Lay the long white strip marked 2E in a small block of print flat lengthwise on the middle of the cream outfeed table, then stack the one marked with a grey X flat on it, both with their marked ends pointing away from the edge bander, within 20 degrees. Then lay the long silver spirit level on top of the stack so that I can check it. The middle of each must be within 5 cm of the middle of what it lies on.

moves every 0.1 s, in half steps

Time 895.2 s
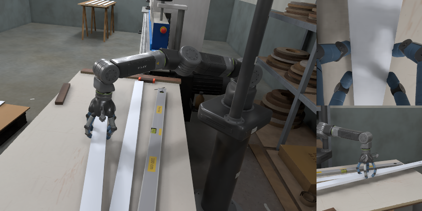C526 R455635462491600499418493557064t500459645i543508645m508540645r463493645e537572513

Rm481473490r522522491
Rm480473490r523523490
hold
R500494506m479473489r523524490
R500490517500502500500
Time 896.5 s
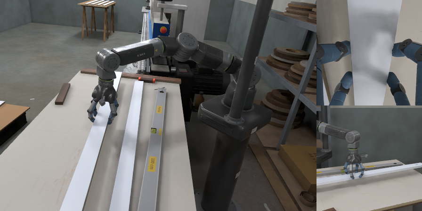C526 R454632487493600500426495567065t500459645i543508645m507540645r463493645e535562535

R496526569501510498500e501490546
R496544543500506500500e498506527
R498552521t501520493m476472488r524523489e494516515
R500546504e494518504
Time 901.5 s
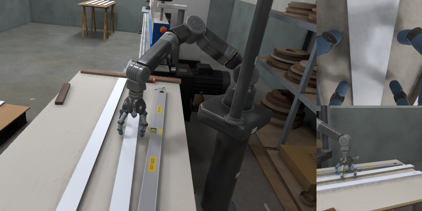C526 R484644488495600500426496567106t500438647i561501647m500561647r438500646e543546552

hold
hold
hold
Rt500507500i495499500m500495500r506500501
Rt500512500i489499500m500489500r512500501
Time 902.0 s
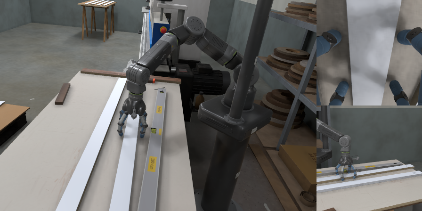C526 R485645488495600500426496567105t500439647i561500647m500560647r438500646e543546551

Rt500512500i488500500m500488500r513500500
Ri488500500m500488500
Rt500509500i498500500m500488500r512500500
Rt500511500i502499500m500488500r512500500
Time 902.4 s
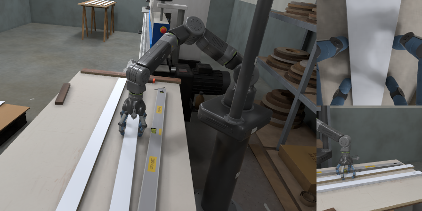C526 R485645488495600500426497567079t500451647i550501647m500547647r449500646e543546551

Rt500512500m500492500r500500501
Rt500503499i491499499m499493499r506500500
Rt500511496i475500495m497480494r518501496
Rt500519493i463500489m497467488r531501491
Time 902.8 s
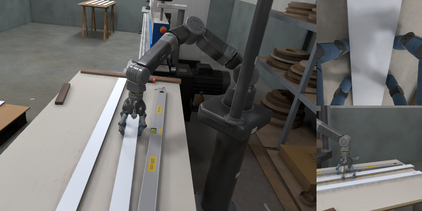C526 R485645488495600500426497567072t500456647i548502646m502543647r452499646e543546551

R500496500t500523492i465498489m497466486r533502489
R500482500i473491492m494469488r528507492
R497462501t500522493i477485493m489472489r522512493
R498438499t500522493i478483493m487473490r520515494
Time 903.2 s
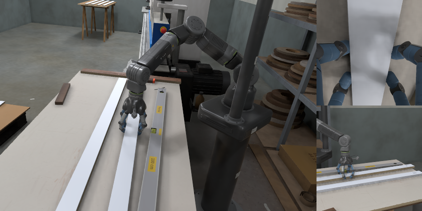C526 R485643488495600500426496567064t500458646i539509645m507538645r461492644e543546552

R498428499i477481493m486473490r520517494
R500424500i477479492r520519493
R500442500t500521494i477478492m485473490r521520493
R501464498i477476491m484472489r521521492
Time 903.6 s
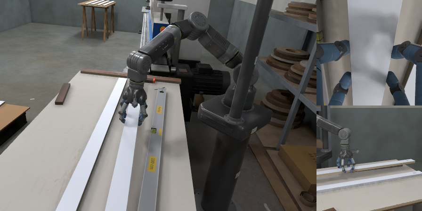C526 R484631488494600500426496567064t500458646i540509645m507538645r461493645e547541553

hold
Rt500521493i477475491m482472489r521523492
hold
Ri477475491m481473489r522524491
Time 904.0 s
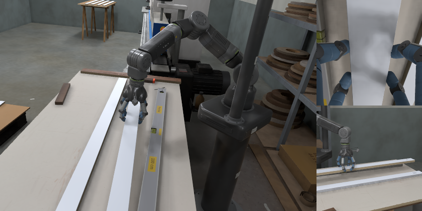C526 R485630488495600500426496567064t500457646i540508645m508538645r461493645e547540553

R490494503m480473488
R477488504
R458484509m478472488
R442480512500502500500
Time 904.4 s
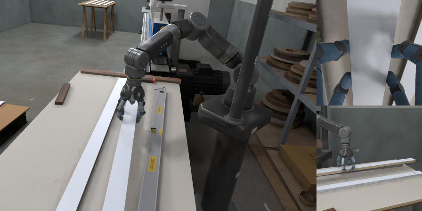C526 R481629489495600500426496567064t500457646i540508645m507538645r461493645e546542552

R423482517500504500500
R407484519t501521493m476472488r523524491
R395494521500504500500
R392504522498504499500
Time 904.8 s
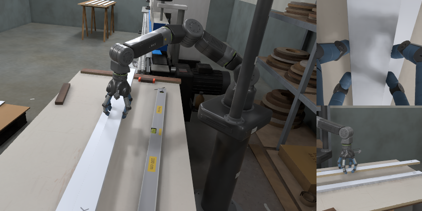C526 R465627492495600500427497568064t500458646i540508645m507538645r461493645e540551547

R411522519
R445544515
R474552505
R491548501
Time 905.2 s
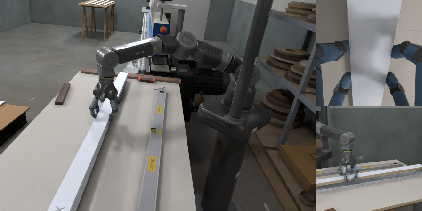C526 R453635495496600499428498569064t500458646i540508645m507538646r461493645e535563540

R497534501
R500522500
R499512502
hold
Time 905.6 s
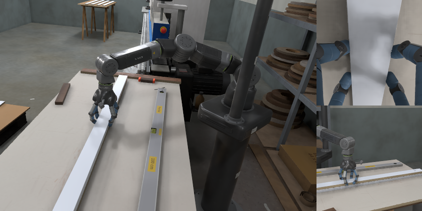C526 R453641495496600499428497569064t500458646i540508645m507538646r461493645e534565540

hold
hold
R500502500500502500500t501516495i481482494m483477491r519517494
Rt500506499i494496499m497492498r506503499
R500498500t500499500i501500500m500501500r499500500
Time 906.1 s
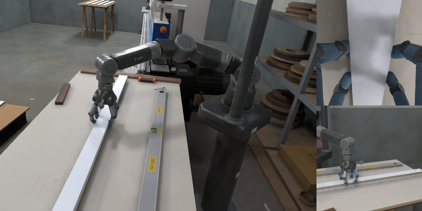C526 R453641495496600500428497570065t500457646i540509645m507538645r461492645e534565540

Rt500499500
R500498500t500498500i501499500m498502500r497501500
Rt500498500i502498500m498502500r497501500
Rt500495500i506497501m497507501r493503501
Rt500488500i514496501m496516501r485504501
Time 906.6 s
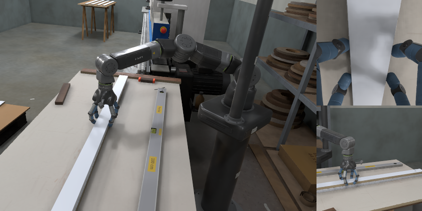C526 R453640495496600500429497570073t500453646i544509645m507542646r457492645e534565540

Rt500487500i516492501m494517500r486506501
Rt500493500i510494500m495511500r491505501
Ri504495500m497504500
R500498500t500499500i502498500m498502500r497502500
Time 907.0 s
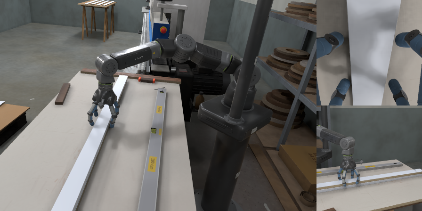C526 R453640495496600500429497570098t500442646i557501646m501557646r444499647e534565540

R502480501
R503454499501500503500r498501500
R511424498501500509500e520440514
R524408494500500515500
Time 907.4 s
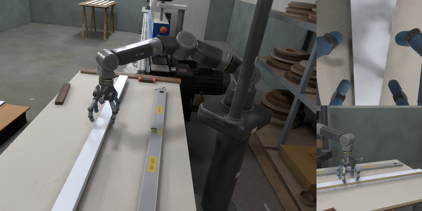C526 R453633495494600500429496570100t500441646i558500647m500558646r442500647e535560541

R546420492501502520500
R565446487501502524500
R580470486501502524500
R596484484501502526500
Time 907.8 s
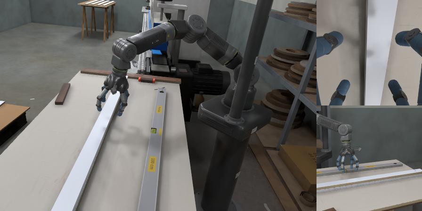C526 R463622493479598501431485571101t500441646i558500647m500558646r442500647e545542549

R611494479501502526500
R625502478502502522500
R629510477502502516500
R626516479
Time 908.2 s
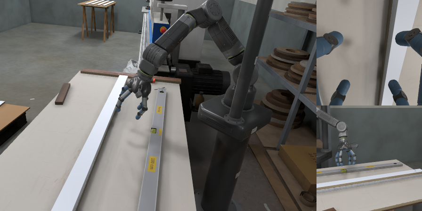C526 R484621489465594502435474571101t500441646i558500647m500558646r442500647e560525551

R624518480
R608518482e552460482
R588516483500500496500e541472484
R556512490
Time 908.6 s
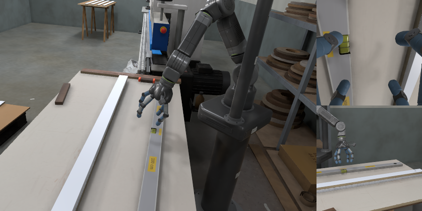C526 R504624485464593503436473572101t500441646i558500647m500558646r442500647e571517547

hold
hold
hold
R503508499498500493500t500501500
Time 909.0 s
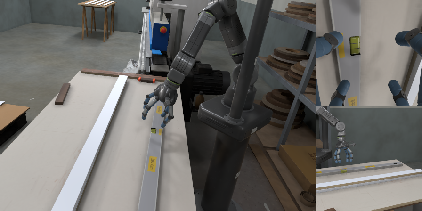C526 R507625484465594502435474572101t500441646i558500647m500558646r442500647e572516547

R507518498499500487500
R511530500498500478500
R515540500498500471500
R515552500499500470500
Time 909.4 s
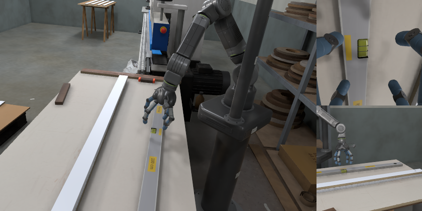C526 R509630484476597501433483572100t500442646i558500647m500558646r442500647e565521549

R513560499499500470500
R509562499500500478500
R504558501
R502546501
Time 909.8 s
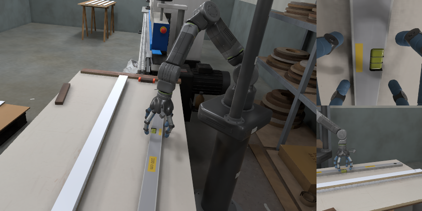C526 R512641484491600501431493572100t500442646i558500647m500558646r442500647e556529551

R498532499
R500516500498500499500
hold
R500502500
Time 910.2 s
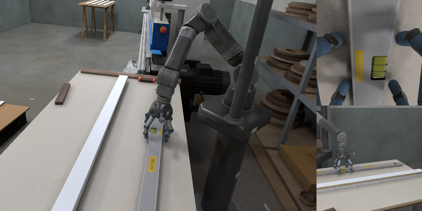C526 R512645484491600501431494572100t500442646i558500647m500558646r442500646e554531550

hold
hold
Rt500506500i494500500m500494500r506500500
Rt500511500i489500500m500489500r512500500
Rt500512500i488500500m500488500r512500500
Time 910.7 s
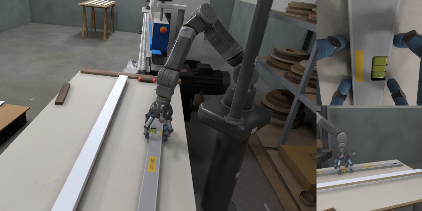C526 R512645484492600501431494572086t500449646i552500647m500552646r448500646e554531550

Rt500512500i488500500m500488500r512500500
Rt500511500i488500500m500488500r512500500
Rt500511500i501499500m500488500r499500500
Rt500503499i494499499m500495499r506500499
Rt500511497i480498495m499482495r519501496
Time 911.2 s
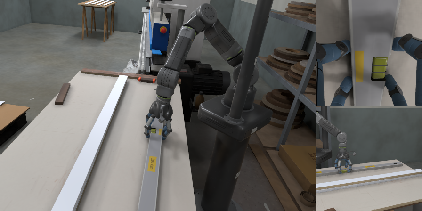C526 R512645484492600500431494572070t500458647i548502647m501543647r452499647e554531550

Rt500520493i467498490m498470490r532501491
Rt500523492i465498488m498467488r533502489
R500492500t500523492i468495489m497469488r529505490
R500480500i471491489m495470488r525508491
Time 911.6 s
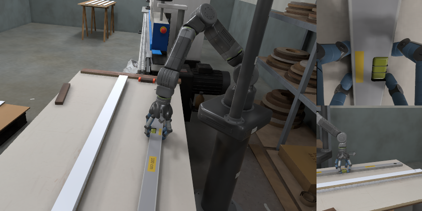C526 R512645484492600500431494572065t500459646i541506646m503540646r460495645e554531551

R500460500i471490490r524509492
R498438499i471489490m494471489r525510492
R501426498
R501428498i471487490m493471489r525511492
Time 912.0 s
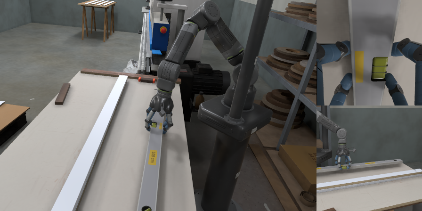C526 R512636484491600500431494572065t500459646i541505646m503540646r460495645e557528552

R500446500
R500470500i471486489m492471488r525513491
R500488500
Ri471484489r525514491
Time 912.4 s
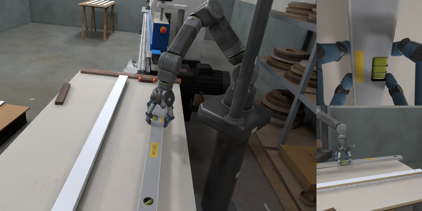C526 R512629484491600500431494572065t500459646i542505646m503540646r460496645e560525553

hold
Rt500521493i471483489m490471489r525515491
R491494501
R475488503i471482489r525516491
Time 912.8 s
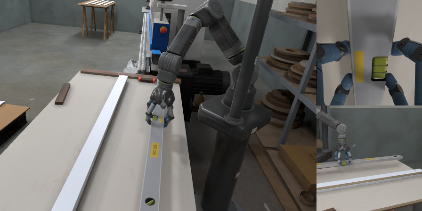C526 R512629484491600500431494572065t500459646i542504646m504540646r460496645e560526553

R454482508
R433476512i471480488m488471488r525517490
R414474516e473526498
R397472518501498498500e464534492
